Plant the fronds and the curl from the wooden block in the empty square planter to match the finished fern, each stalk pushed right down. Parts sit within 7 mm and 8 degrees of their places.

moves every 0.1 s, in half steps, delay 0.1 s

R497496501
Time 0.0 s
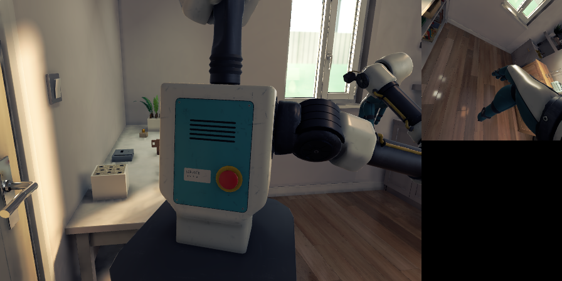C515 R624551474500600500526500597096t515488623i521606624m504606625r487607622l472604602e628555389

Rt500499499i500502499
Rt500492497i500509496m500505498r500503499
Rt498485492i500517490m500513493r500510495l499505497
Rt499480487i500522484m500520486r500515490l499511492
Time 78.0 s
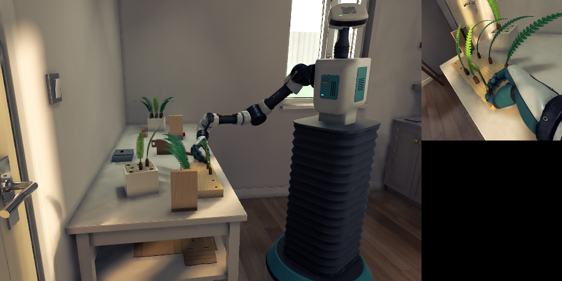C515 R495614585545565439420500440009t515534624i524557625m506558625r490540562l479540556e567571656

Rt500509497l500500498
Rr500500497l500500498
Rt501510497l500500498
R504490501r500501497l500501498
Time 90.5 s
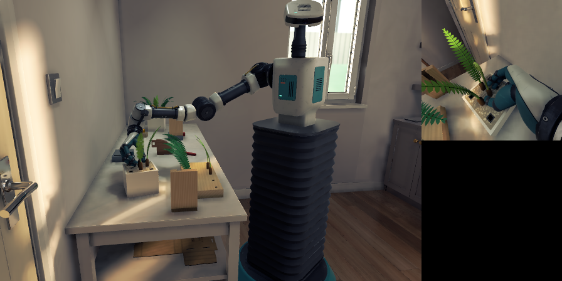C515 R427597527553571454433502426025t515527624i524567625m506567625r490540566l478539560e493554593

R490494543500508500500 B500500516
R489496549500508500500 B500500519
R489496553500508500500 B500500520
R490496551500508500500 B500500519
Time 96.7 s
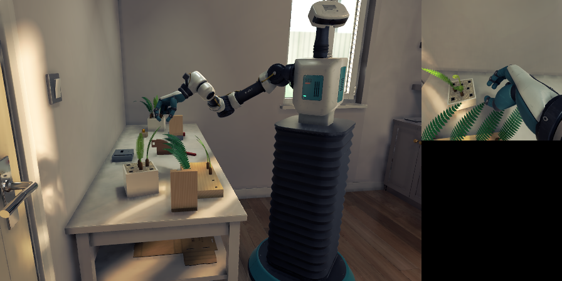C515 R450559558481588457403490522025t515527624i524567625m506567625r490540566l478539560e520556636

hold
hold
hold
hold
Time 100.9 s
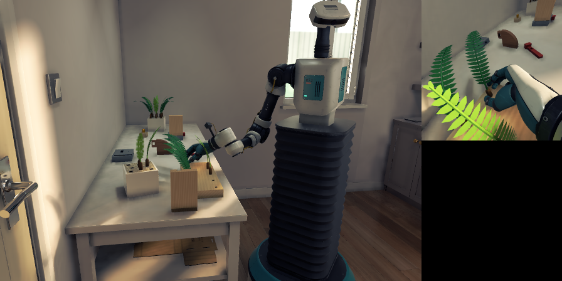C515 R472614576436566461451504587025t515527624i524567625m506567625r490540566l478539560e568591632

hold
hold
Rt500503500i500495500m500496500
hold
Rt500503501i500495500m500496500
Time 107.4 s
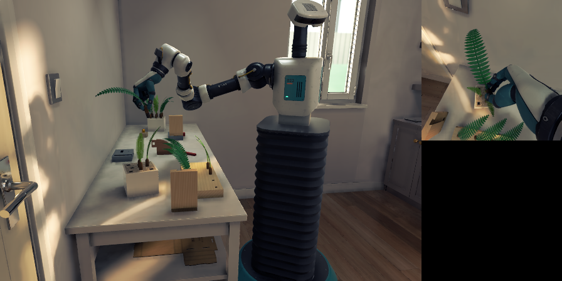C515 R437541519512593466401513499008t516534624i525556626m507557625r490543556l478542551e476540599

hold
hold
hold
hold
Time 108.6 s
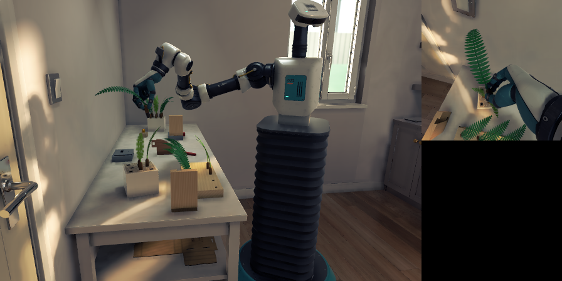C515 R438540519512593466401512498008t516534624i525556626m507557625r490543556l478542551e477540599

R455524475489474488500
R441536473485468487500
R429552479483466486500
R426568487479466487500
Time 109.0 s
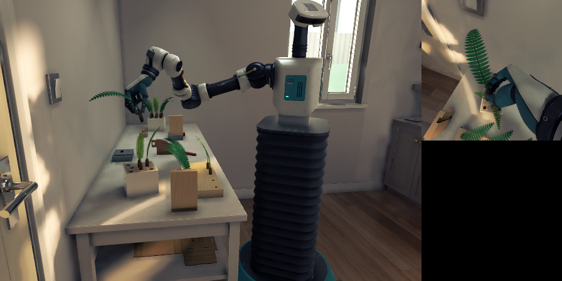C515 R430546514526589463404520480008t516534624i525556626m507557625r490543556l478542551e476540599

R429584500476468488500
R434592515471470491500
R448598525469472492500
R463600530466476495500
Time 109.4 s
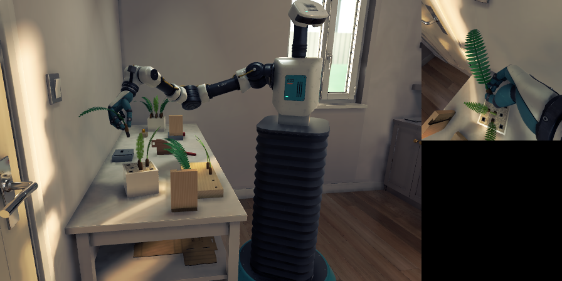C515 R417562514542580457413522456008t516534624i525556626m507557625r490543556l478542551e477540600

R487596527465478499500
R507584519465480504500
R522566511471482505500
R528548505477486505500
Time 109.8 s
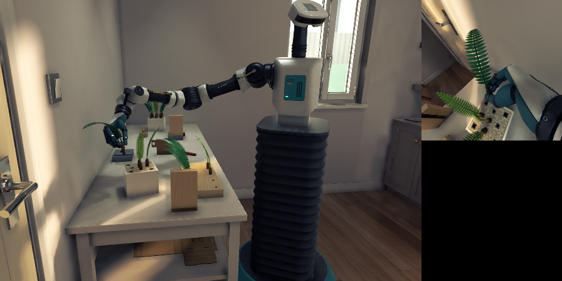C515 R415579518550569447421511440008t516534624i525556626m507557625r490543556l478542551e478543604

R525528502486490504500
R519514500491494503500
hold
hold
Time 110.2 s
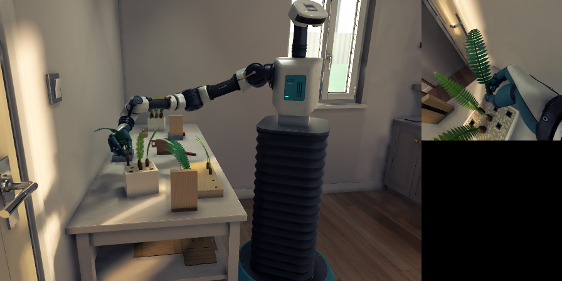C515 R418585518552565444425503435008t516534624i525556626m507557625r490543556l478542551e479544606

hold
Rt502515495m499495498
hold
hold
hold
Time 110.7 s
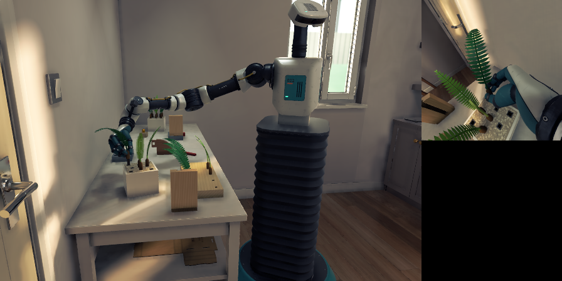C515 R418585518552565444425503434008t516534624i525556626m506557625r490543556l478542551e479544606

R506496502
hold
hold
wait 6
R510496495
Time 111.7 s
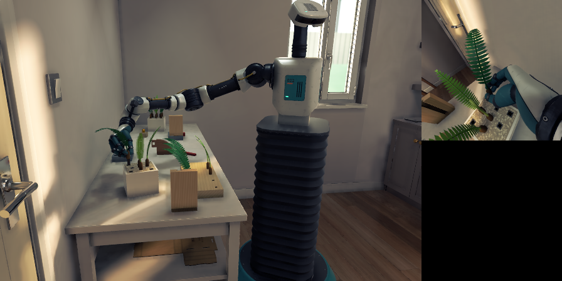C515 R419585518552565444425503434008t516534624i525556626m506557625r490543556l478542551e479544606

R517496486499498502500
R521502481499498504500
R519506481498498506500
R512510487
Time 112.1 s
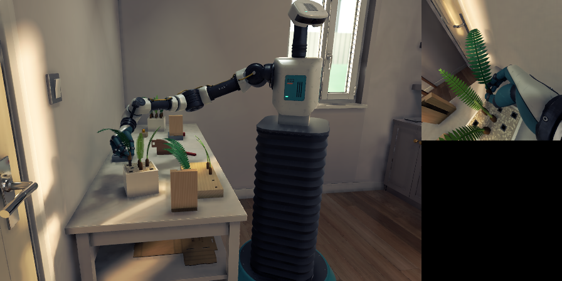C515 R421587515551565444425501434008t516534624i525556626m506557625r490543556l478542551e479545607

R509510492
R505510497
R504512499
R504510501
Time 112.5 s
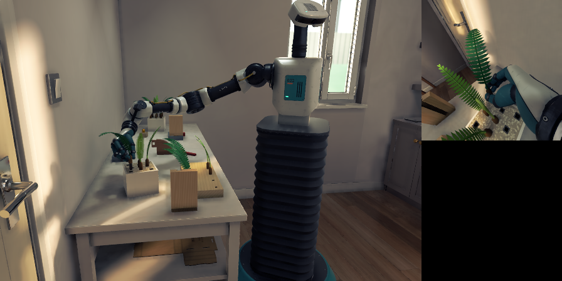C515 R422589514551565444425501434008t516534624i525556626m506557625r490543556l478542551e480547605

R504508501
R503506503
R504504501t501514495i497490496
R504502501
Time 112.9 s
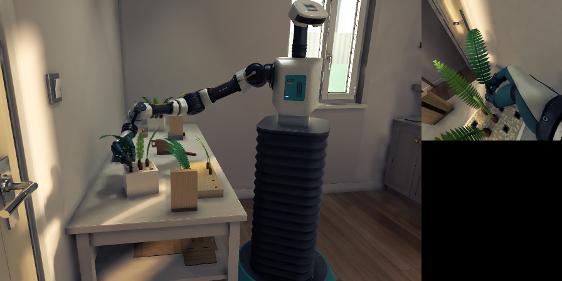C515 R422591514550565444425500434008t515534624i524556626m506557625r490543556l478542551e480548605

hold
hold
hold
R504504501501500503500
R504512501
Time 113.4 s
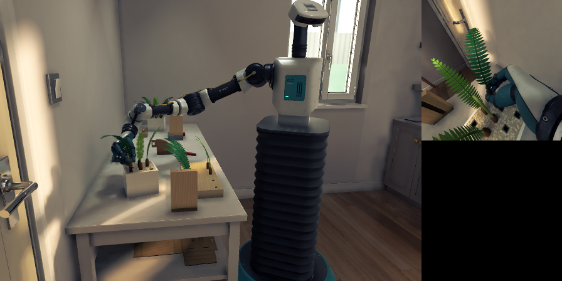C515 R422592514550566444425500433008t515534624i524556626m506557625r490543556l478542551e481549604

R504520499502500501500
R503520499502500501500
R504516499
R504510501502502501500
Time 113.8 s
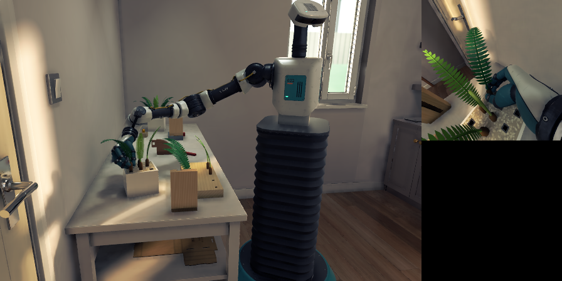C515 R422597514550567445425501433008t515534624i524556626m506557625r490543556l478542551e482551602

R504504501
hold
hold
R502496501
hold
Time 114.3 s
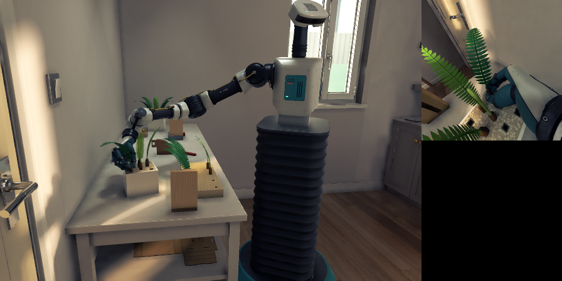C515 R422598514550567445425501434008t515534624i524556626m506557625r490543556l478542551e482552602

hold
R504496501
hold
hold
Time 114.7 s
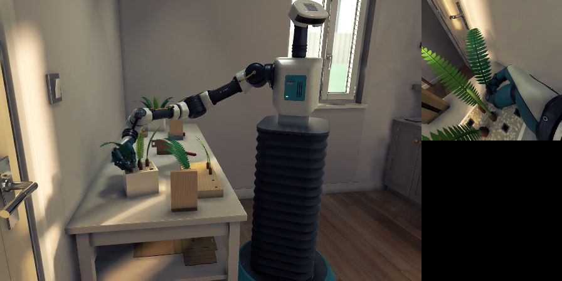C515 R422597514550567445425501434009t515533624i524556626m506557625r490543556l478542551e482552602

Rt501507498i499495498m500498499
Rt500499500i500499500m500499500
Rt500498500i500502500m500502500
Rt500496500i500504500m500504500
Rt500493500i500512500m500509500r500499502l500499501
Ri500510499m500508500r500500504l501497503
Rt500498500i500505499r500499504l500499504
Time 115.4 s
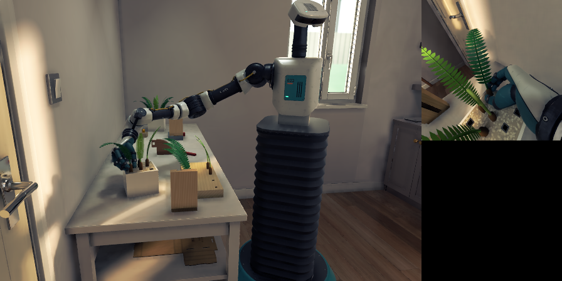C515 R422598514550567445425501434022t515528624i524565626m506564625r490542557l478541551e482552602

Rr500497504l500499503
R501492504r500498504l500501504
R497484510r500499505l501499504
R488474517r500501503l501499504
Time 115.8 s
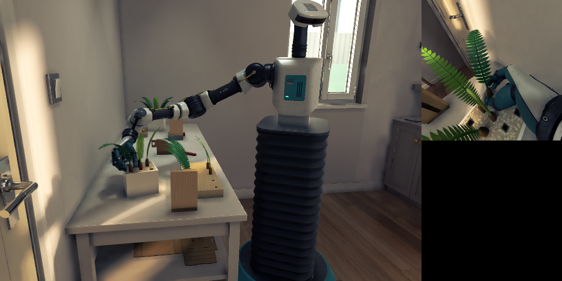C515 R421597514550567445425501434025t515527624i524567625m506567625r490540563l478540556e482551602

R482464524r500500502
R476452528
R476440530503498499500
R476420524509500497500
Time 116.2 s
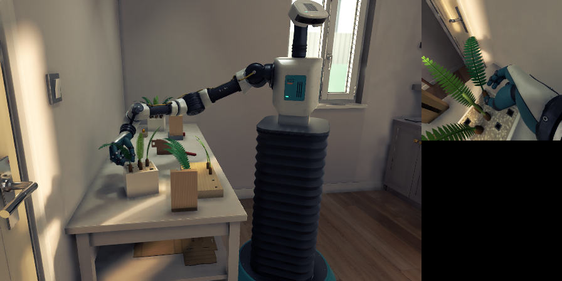C515 R417591518550567445425501434025t515527624i524567625m506567625r490540566l479539559e479546604

R482402509520504496500
R489398494523508499500
R495410488522510503500
R499438491515510505500
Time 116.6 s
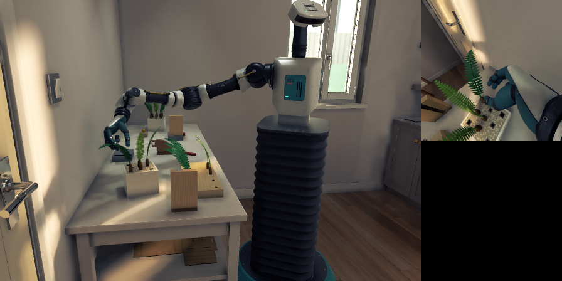C515 R413574520549572452423510437025t515527624i524567625m506567625r490540566l479539559e477540602

R499466496510506503500
hold
hold
hold
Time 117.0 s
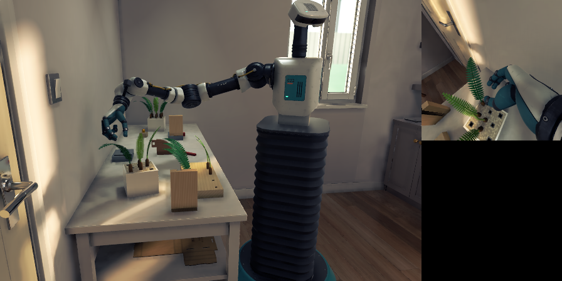C515 R412568519546576454421513440025t515527624i524567625m506567625r490540566l479539559e476539601

R506496500
B494502496
B483505490
B470509483
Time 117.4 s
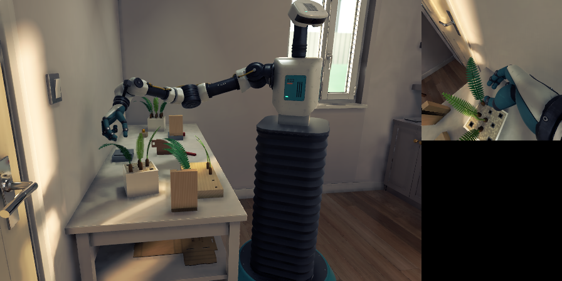C515 R413569520546576454420513441025t515527624i524567625m506567625r490540566l479539559e478539606

B459513477
B450517471
B443520467
B439521465
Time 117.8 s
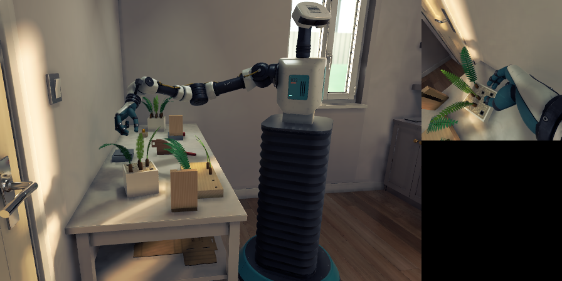C515 R421568550543576451416513447025t515527624i524567625m506567625r490540566l479539559e494538632

B437521464
B438521464
B442520466
B449517470
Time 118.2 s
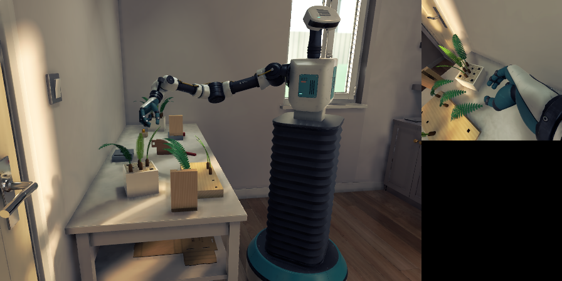C515 R437568590537576447411513456025t515527624i524567625m506567625r490540566l479539559e518539662

B456514474
B466511480
B478508487
B490504494
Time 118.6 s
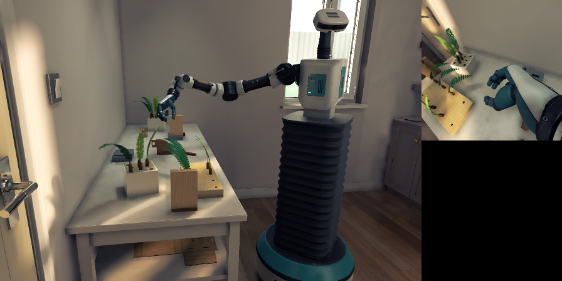C515 R450568615533576444408512462025t515527624i524567625m506567625r490540566l479539559e533539679

hold
hold
hold
hold
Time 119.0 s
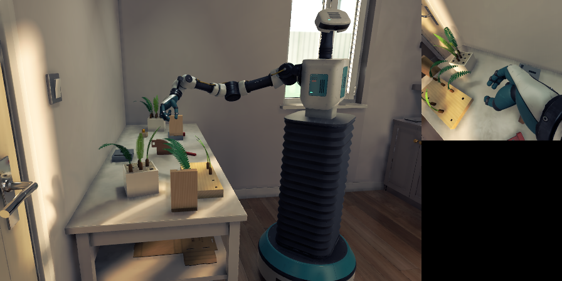C515 R450569616533576444408513463025t515527624i524567625m506567625r490540566l479539559e533539680

hold
hold
hold
hold
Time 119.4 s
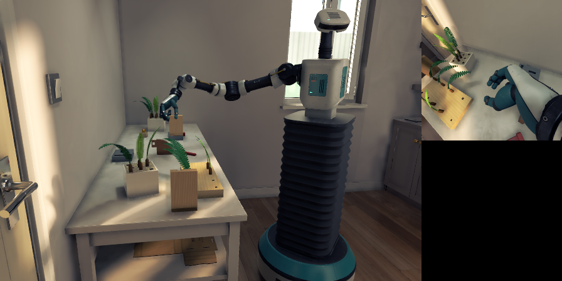C515 R451568617533576444408513463025t515527624i524567625m506567625r490540566l479539559e533539680

R518512483500496500500
R534526465502490501500
R552546443501486503500
R559554433501482503500
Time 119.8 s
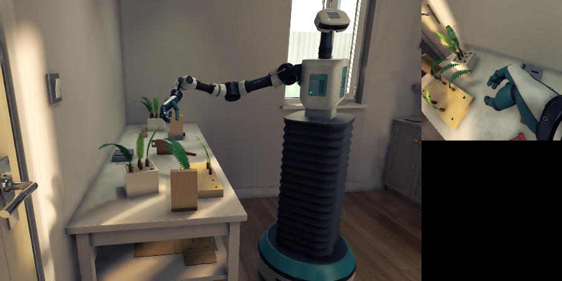C515 R454572612535576446410513459025t515527624i524567625m506567625r490540566l479539559e534542680

R567564427501482503500
R569562428501482503500
R571562428501484504500
R573562429499484504500
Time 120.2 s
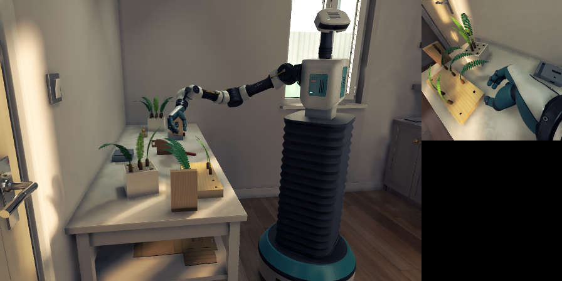C515 R466585599540577451415512449025t515527624i524567625m506567625r490540566l479539559e538552677

R575562429498484506500
R575562429498486508500
R575560429499488510500
R576558434498492508500
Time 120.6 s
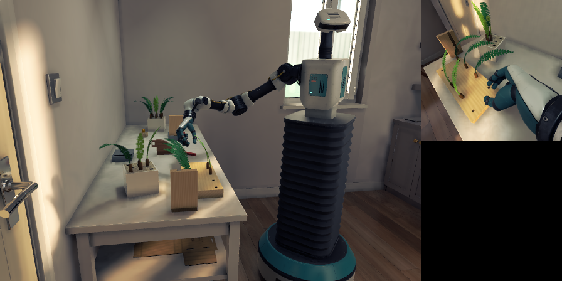C515 R480597585541579454420508441025t515527624i524567625m506567625r490540566l479539559e545565671

R566548443498494508500
R553536458498496506500
R534522471
R522510484
